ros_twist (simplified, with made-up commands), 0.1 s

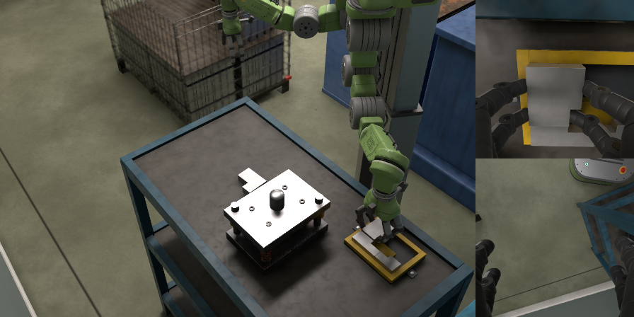R 443 -298 1052, 0 -1 -100, -17 99 -1, 126, tips 18 -74 147, 18 74 147, -18 74 147, -18 -74 147. L 130 617 1000, -2 -1 -100, -50 86 0, 52, tips 18 34 146, 18 -34 146, -18 -34 146, -18 22 145. Base. Camera 543 1491 2152, -4 -73 -69, -99 10 -5

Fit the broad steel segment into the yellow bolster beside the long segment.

right_twist: {linear: {x: 0.000, y: 0.000, z: 0.000}, angular: {x: 0.00, y: 0.00, z: 0.00}}
right_gripper: {position: 0.126}
right_thumb: {thumb_x: 0.000, thumb_y: 0.000, thumb_z: 0.000}
right_index: {index_x: 0.000, index_y: 0.000, index_z: 0.000}
right_middle: {middle_x: 0.000, middle_y: 0.000, middle_z: 0.000}
right_ring: {ring_x: 0.000, ring_y: 0.000, ring_z: 0.000}
left_twist: {linear: {x: 0.000, y: 0.000, z: -0.031}, angular: {x: 0.00, y: 0.00, z: 0.00}}
left_gripper: {position: 0.037}
left_thumb: {thumb_x: 0.000, thumb_y: 0.000, thumb_z: 0.000}
left_index: {index_x: 0.000, index_y: 0.000, index_z: 0.000}
left_middle: {middle_x: 0.000, middle_y: 0.000, middle_z: 0.000}
left_ring: {ring_x: 0.000, ring_y: 0.000, ring_z: 0.000}
cmd_vel: {linear: {x: 0.000, y: 0.000}, angular: {z: 0.00}}
